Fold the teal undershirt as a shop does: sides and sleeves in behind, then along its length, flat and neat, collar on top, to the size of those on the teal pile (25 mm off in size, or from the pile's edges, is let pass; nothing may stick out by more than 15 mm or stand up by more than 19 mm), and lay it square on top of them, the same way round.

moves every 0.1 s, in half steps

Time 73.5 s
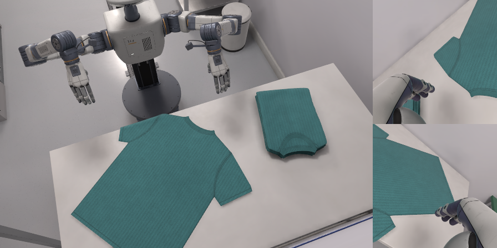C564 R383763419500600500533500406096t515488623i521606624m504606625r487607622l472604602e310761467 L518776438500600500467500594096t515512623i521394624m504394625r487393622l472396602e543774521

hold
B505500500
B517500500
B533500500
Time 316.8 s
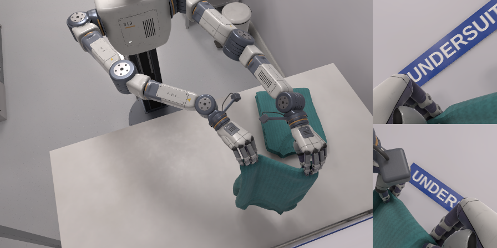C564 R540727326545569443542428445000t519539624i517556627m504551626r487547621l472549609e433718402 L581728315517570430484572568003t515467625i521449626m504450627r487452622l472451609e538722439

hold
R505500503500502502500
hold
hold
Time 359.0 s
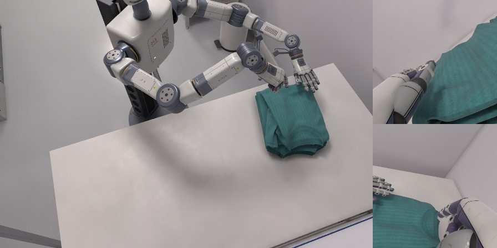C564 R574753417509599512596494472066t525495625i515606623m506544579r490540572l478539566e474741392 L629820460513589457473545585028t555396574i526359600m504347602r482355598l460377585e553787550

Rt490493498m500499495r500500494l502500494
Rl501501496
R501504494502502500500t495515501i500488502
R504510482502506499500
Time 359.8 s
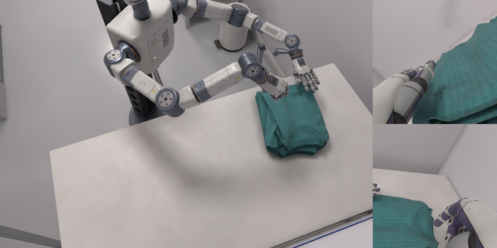C564 R577759408515598515592492462041t515509625i515585626m506543575r490540566l479539560e473746390 L629820460513589457473545585028t555396574i526359600m504347602r482355598l460377585e553787550

R519552437508526492500t500509500i500489500
R518556443509526490500t500509500i500489500
R516558448509524490500t500509500
R515560452509524490500t500508500i500494500e491534488
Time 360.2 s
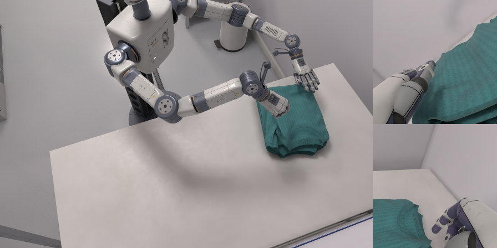C564 R582771395524595518583489445023t515521625i515573626m506543574r490540566l479539560e471753387 L629820460513589457473545585028t555396574i526359600m504347602r482355598l460377585e553787550

R514562460509526490500t500504500i500495500e490534491
R510562467509526490500t500503499i500494499l500500499e493538494
R508566475509526490500t500501499i500498499e491536494
R507566481509526490500e491536496
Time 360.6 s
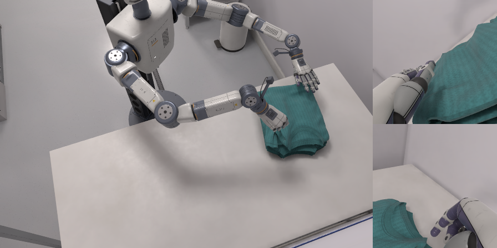C564 R584782388533592519571488431015t515525624i515568625m506543574r490540566l479539560e469761385 L629820460513589457473545585028t555396574i526359600m504347602r482355598l460377585e553786550

R507568489509524490500
R508568500507524489500
R511570507504524491500
R517566508504522491500
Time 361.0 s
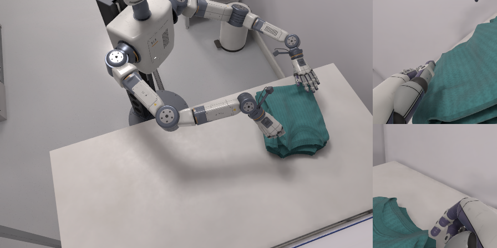C564 R587799387545588516555488417015t515525624i516568625m506543574r490540566l479539559e469770387 L629820460513589457473545585028t555396574i526359600m504347602r482355598l460377585e553787551

R519554507502518492500
R515540506501512496500
R507526504500508498500
hold
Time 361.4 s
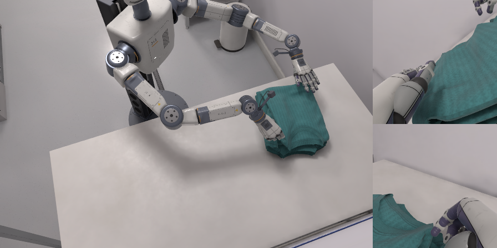C564 R590808388549586513546487412015t515525624i516568625m506543574r490540566l479539559e472776391 L629820460513589457473545585029t555396574i526359600m504347602r482355598l460377585e553787551

R500502500
hold
hold
R500502500502500500500
R500504500504500501500
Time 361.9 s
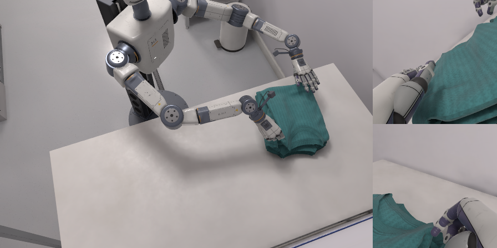C564 R590808388550586513545487412015t515525624i516568625m506543574r490540566l479539559e472776391 L629820460513589457473545585029t555396574i526359600m504347602r482355598l460377585e553787551

R502506500505500503500
R504508501507500504500
R504510499509502504500
R506514499509502504500
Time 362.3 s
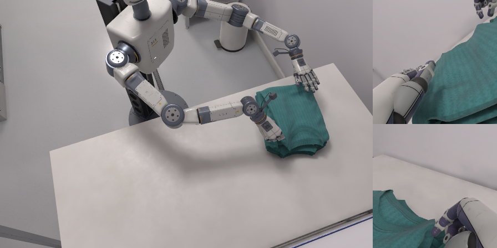C564 R590810388548586517545492411015t515525624i516568625m506543574r490540566l479539559e473776393 L629820460513589457473545585029t555396574i526359600m504347602r482355598l460377585e553787551

R508518500509500504500
R509520498509500504500
R511520498
R513518499
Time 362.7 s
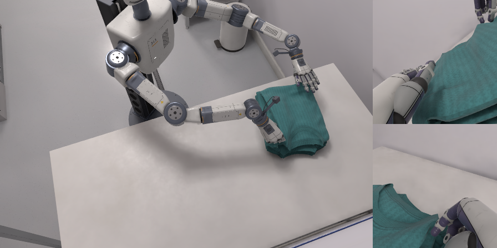C564 R592814388545586522545500411015t515525624i516568625m506543574r490540566l479539559e476776396 L629820460513589457473545585029t555396574i526359600m504347602r482355598l460377585e553787551

R514516501
R510510500
R506506501t500503500i500497500
Rt501509498i501492498m500500497r500500497l500500498
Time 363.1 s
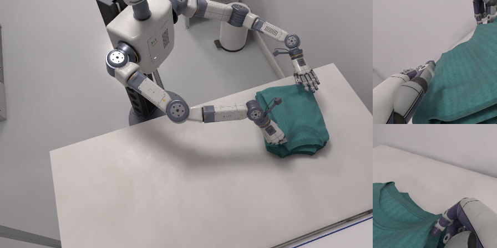C564 R595817388545586522545500411015t515526624i516568625m506543574r490540566l479539559e478777399 L629820460513589457473545585029t555396574i526359600m504347602r482355598l460377585e553787551

R500500500t501515496i501486496
Rt501511497i501490497m501500497r500500497l501500497
Rt500503500i500498500m501500497r500500497
Rt499496502i499504502m500500497r500500497l501501498
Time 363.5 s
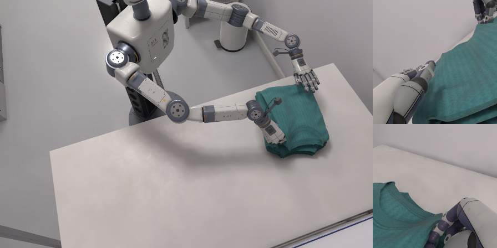C564 R595817388545586522545500411000t516538621i517556622m507543570r490540562l479539556e478777399 L629820460513589457473545585029t555396574i526359600m504347602r482355598l460377585e553787551

Rt499487503i498512503m500500502r500501503l500500502
R500504500m500499503l500499503e502492499
R500508500m500499503e502496500
R500508498m500500502r499500502l500500502
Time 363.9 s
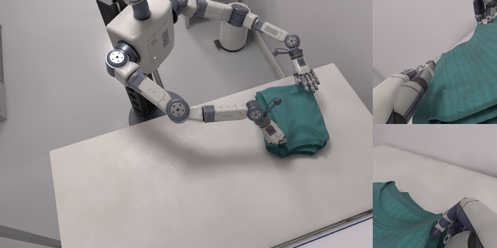C564 R595818388545586522545500410013t515527624i515567625m507542572r491541565l479539558e478776399 L629820460513589457473545585029t555396574i526359600m504347602r482355598l460377585e553786550

R500510500
R502510500
R502510500m499501501
R502510500
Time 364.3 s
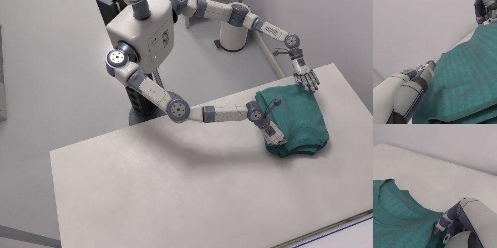C564 R595820388545586522545500411015t515526624i515568625m507543573r490540566l479539560e478777399 L629820460513589457473545585029t555396574i526358600m504347602r482355598l460377585e553786550

R500510500
R500512500
R500500500i500500501
Rt499499501
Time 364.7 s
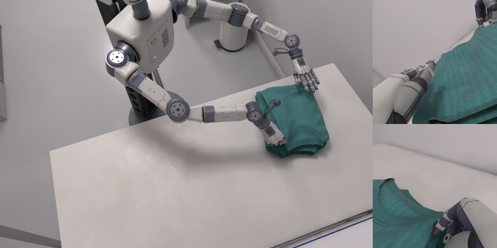C564 R595820388545586522545500411015t516526624i515569625m506543574r490540566l479539560e478777399 L628820460513589457473545585029t555396574i526358600m504347602r482355598l460377585e553786550

hold
hold
hold
hold
hold
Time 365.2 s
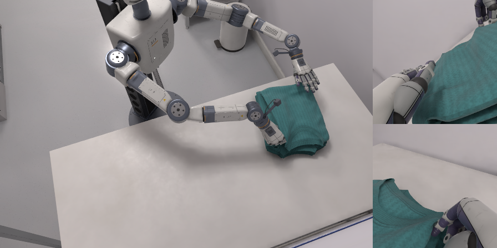C564 R595820388545586522545500411015t515526625i515568625m506543574r490540566l479539560e478777399 L629820460513589457473545585029t555396574i526358599m504347602r482355598l460377585e553786550

Rt499499500
R500504500i499500499
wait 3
R502506500t499498500
Rt499498499
R500504500
hold
hold
Ri500500501
Rt499499501
hold
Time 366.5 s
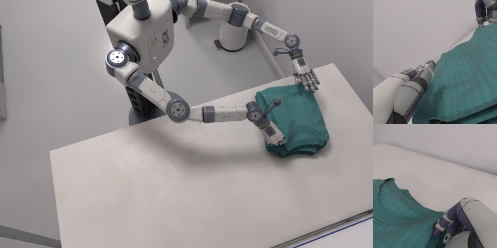C564 R595820388545586522545500411016t515525624i515568626m506543574r490540566l479539560e478777399 L628820460513589457473545585029t555396574i526358599m504347602r482355598l460377585e553786550

hold
Rt500503501i501493500
Rt500504500
Rt500505500i501492499
Rt499506499i500492499
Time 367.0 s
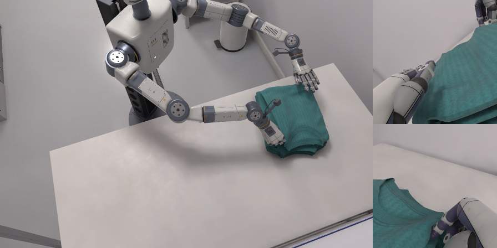C564 R595820388545586522545500411010t515528625i516562626m506543574r490540566l479539560e478777399 L628820460513589457473545585029t555396574i526358599m504347602r482355598l460377585e553786550

hold
Rt499505500i500495500
R500506498t500505500i501495500
Rt500505500i501495500
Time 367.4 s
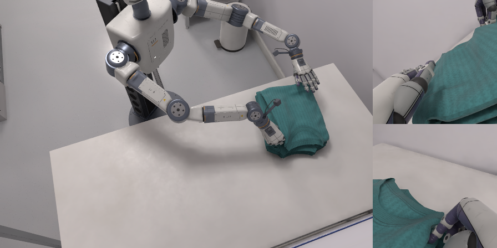C564 R595820388545586522545500411004t516531625i516556626m506543574r490540566l479539560e478777399 L628820460513589457473545585029t555396574i526358599m504347602r482355598l460377585e553786550

Rt500507499i501494499
Rt499508499i500494499
R502504499i501495499 Li500498497
Rt499506500i501496499
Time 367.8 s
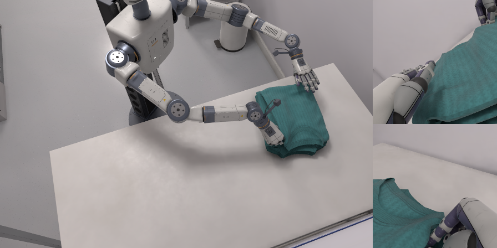C564 R595820388545586522545500411000t516535625i517551626m506543574r490540566l479539560e478778399 L628820460513589457473545585029t555396574i526358599m504347602r482355598l460377585e553786550

Rt499507500i501496499
R500506498t499505498i500497499
R500506498t500512496i501490496m500500499r500500498l500500499 Li501498497
Rt501519493i503483493m501500497r500500497l500500497
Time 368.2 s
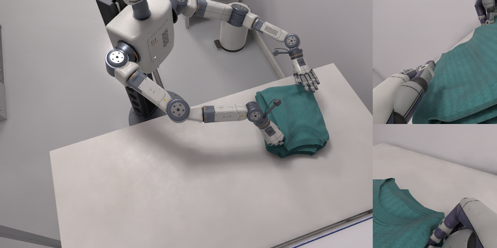C564 R595820388545586522545500411000t516536626i517550625m506543574r490540566l479539560e478778400 L628820460513589457473545585029t555396574i526359600m504347602r482355598l460377585e553786550

Rt502522492i504481492l501500497
Rm500500497r500500497
Rm500500497r500500497l501501498
Rt502523492i504481492m500500497l501500498
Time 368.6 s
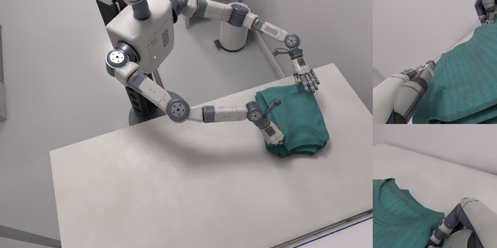C564 R595820388545586522545500411000t515536625i517549625m506543569r490540562l479540556e478778400 L628820460513589457473545585028t555396574i527359600m504347602r482355598l460377585e553786550

Rm500500497r500500497l500500498
Rm500500497l500500498
Rm500500497r500501497l500500498
Rm500500497r500501497l500501498
Rl500501498
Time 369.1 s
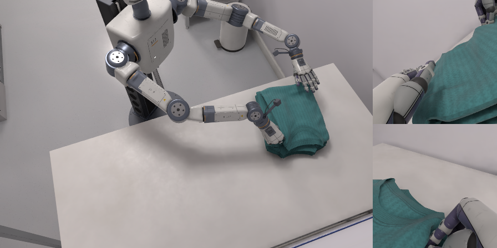C564 R595820388545586522545500411000t515537626i517549625m506543565r490541558l478540553e478778400 L628820460513589457473545585028t555396574i527359600m504347602r482355598l460377585e553786550

Rm500501498r500501498
Rl500501499
Rm500501499r500501499
Rr500502499
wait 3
R500500500
R498496500
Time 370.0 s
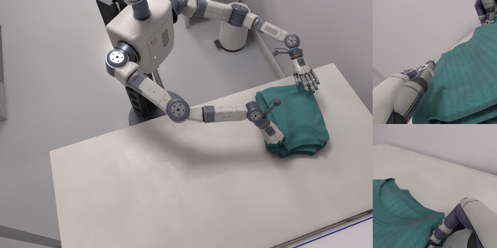C564 R595820388545586522545500411000t515537626i517549625m506545563r490543556l478541551e478777399 L628820460513589457473545585028t555396574i527359600m504347602r482355598l460377585e553786550

R495492497
R493486496
R491484496
R490484498
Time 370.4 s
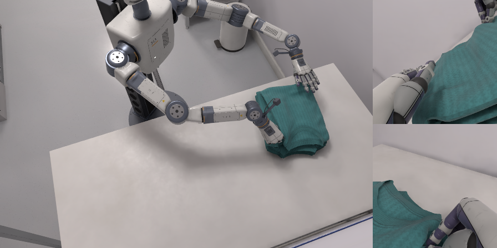C564 R593817388545586522545500410000t515537626i517549625m506545563r490543556l478541551e477777397 L629820460513589457473545585028t555396574i527359600m504347602r482355598l460377585e553786550

R491488496
R495492497
hold
R500498500
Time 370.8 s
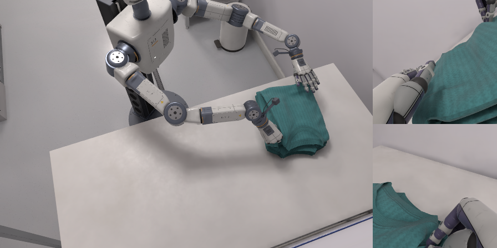C564 R592815387545586522545500410000t515537626i517549625m506545563r490543556l478541551e475777396 L629820460513589457473545585028t555396574i527359600m504347602r482355598l460377585e553786550

hold
hold
R498498500
R494496499500498500500
R493494496500494500500
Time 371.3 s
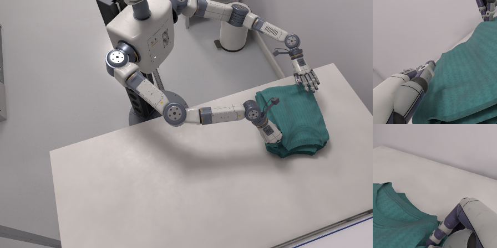C564 R592815387545586522545500411000t515537626i517549625m506545563r490543556l478541551e475777395 L629820460513589457473545585028t555396574i527359600m504347602r482355598l460377585e553786550

R489492493500494502500
R487488493500492502500
R487486493502490500500
R489488493500492500500
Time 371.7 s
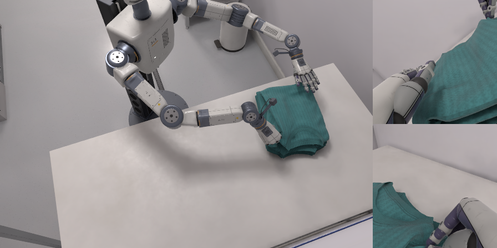C564 R589812385543587526551500414000t515537626i517549625m506545563r490543556l478541551e472776392 L629820460513589457473545585028t555396574i527359600m504347602r482355598l460377585e553786550

R491490496500492500500
R493492494500494500500
R495496495500496500500
R496498499
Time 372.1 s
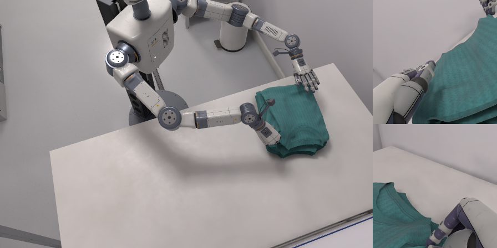C564 R587811385542587527554500416000t515537626i517549625m506545563r490543556l478541551e470776390 L629820460513589457473545585028t555396574i527359600m504347602r482355598l460377585e553786550

hold
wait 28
Ri504481491
hold
hold
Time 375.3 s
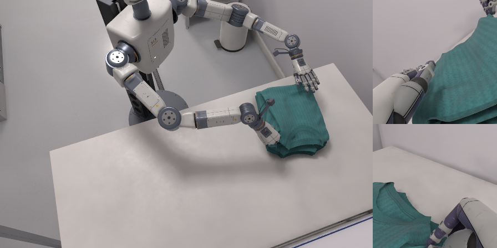C564 R587811385542587527554500416000t515537625i517550625m506545563r490543556l478541551e470776389 L629820460513589457473545585029t555396574i527359600m504347602r482355598l460377585e553786550

hold
R500498498500498500500
R500494498500496500500
R501490496500494500500
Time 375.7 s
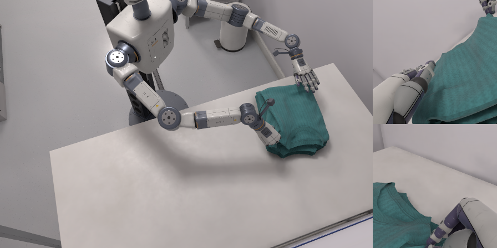C564 R587810384541587528556500417000t515537625i517550625m506545563r490543556l478541551e470776389 L629820460513589457473545585029t555396574i527358600m504347602r482355598l460377585e553786550

R501486494500494500500
R500484492500492500500
R500484492500490500500
R500484492500488498500
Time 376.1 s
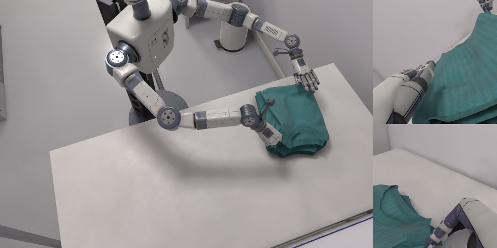C564 R587807383539587530560500420000t515537625i517550625m506545563r490543556l478541551e470774389 L629820460513589457473545585029t555396574i527358600m504347602r482355598l460377585e553786550

R500482492502490499500
R499480494502490500500
R499480496500488500500
R499480496500488500500
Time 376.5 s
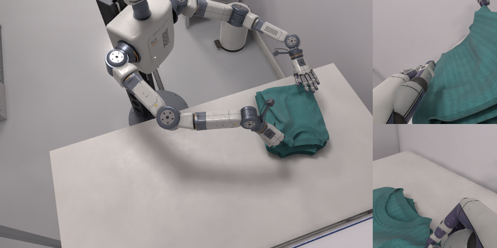C564 R587803382537586534567500426000t515537625i517550625m506545563r490543556l478541551e470772388 L629820460513589457473545585029t555396574i527358599m504347602r482355598l460377585e553786550

R497482493500490500500
R497482495500492500500
R497486495500492500500
R499488496500494500500 Li500498497
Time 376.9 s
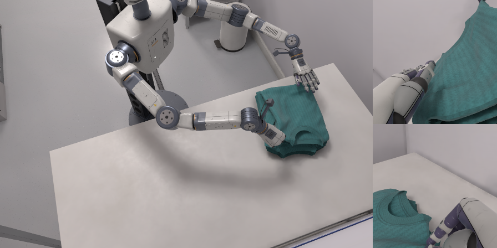C564 R587800381535586536572500430000t515537625i517550625m506545563r490543556l478541551e470771387 L629820460513589457473545585029t555396574i527358599m504347602r482355598l460377585e553786550

R500492498500496500500
hold
R500498500
hold
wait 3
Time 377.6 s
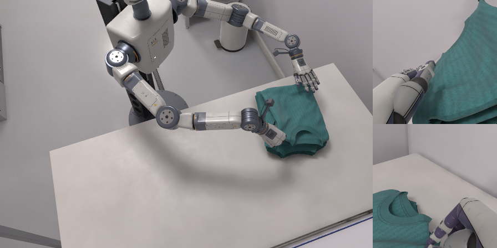C564 R587798381534586537573500432000t515537626i517550625m506545563r490543556l478541551e470770387 L629820460513589457473545585028t555396574i527359600m504347602r482355598l460377585e553786550

L490494498500498500500
R502498500 L479486495502496500500
R501496502 L463478493502494500500
R503496503 L449472490502494500500
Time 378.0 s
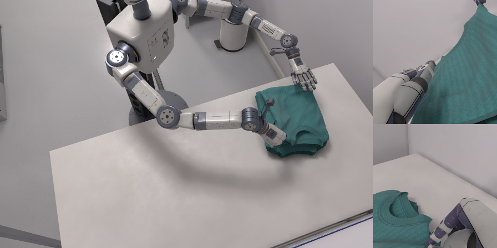C564 R587798381534586537573500432000t515537626i517550625m506545563r490543556l478541551e470770388 L623817459514590459470544585028t555396574i527359600m504347602r482355598l460377585e553785556

R503496503 L437470487504492501500
R505494503 L430470483504490501500
R506494501 L426474482503490503500
R505496503 L427482481503490503500
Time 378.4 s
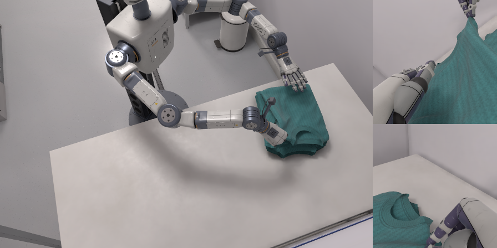C564 R588797381534586537573500432000t515537625i517550625m506545563r490543556l478541551e471769389 L608811455517591462464541584028t555396574i527359600m504347602r482355598l460377585e553780565

R507496504 L427488481503490503500
R507496504 L423492478501490502500
R505496503 L423494478501488502500
R506494501 L423496478501488502500
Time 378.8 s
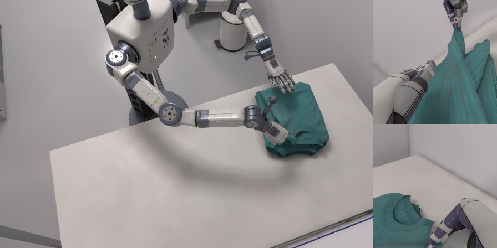C564 R589796382534586537573500432000t515537626i517550625m506545563r490543556l478541551e473768390 L594810451518592465458540581029t555396574i527359600m504347602r482355598l460377585e552780567

R506494501 L422494475502488500500
R505494503 L424496476502488500500
R505496503 L424498476501488502500e500520473
R507496504 L425498476501488502500
